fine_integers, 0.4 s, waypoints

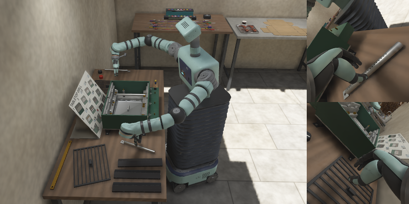R 499 -425 131, 0 0 -100, 34 94 0, 27, tips 12 20 105, 17 59 105, 3 60 105. L 537 280 44, 0 0 -100, 68 73 0, 27, tips 13 -19 105, 17 -59 106, 3 -59 106. Base. Camera 825 1362 1176, -27 -76 -59, -94 33 1
49899,-42486,13147,5500,30921,40,2717,1215,1952,10458,1741,5903,10512,293,5956,10523,53656,27994,4436,-11510,-29205,36,2714,1266,-1945,10484,1747,-5910,10570,334,-5928,10559,0,0,0

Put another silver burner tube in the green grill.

49904,-42486,13140,5501,30922,36,2725,1230,1879,10465,1737,5846,10508,296,5997,10524,53600,28140,3975,-11488,-29213,21,2771,1280,-1913,10499,1744,-5950,10579,337,-5940,10570,3,-2,-1
